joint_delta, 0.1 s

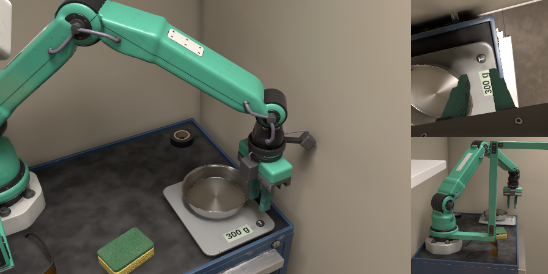R joints 35 41 80 60 -35, 453 -314 89, -1 0 -100, 0 -100 0, 29. Camera 18 -846 752, 40 69 -60, 87 -49 1

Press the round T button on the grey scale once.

R501520477502499500
